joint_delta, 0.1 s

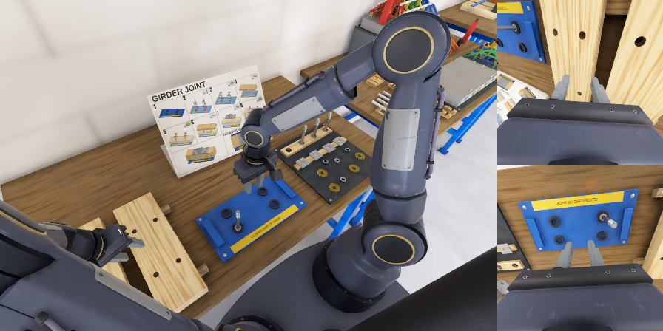R joints -26 29 -7 115 -22 44 36, 388 -106 140, 0 0 -100, 0 100 0, 30. L joints 6 29 -19 110 26 41 136, 429 252 97, 11 -42 -90, 5 91 -42, 42. Torso joints 582. Base. Camera 43 192 760, 51 -41 -76, -59 -80 3

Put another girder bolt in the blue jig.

R592478484475496512387500 L500500500501500500500500
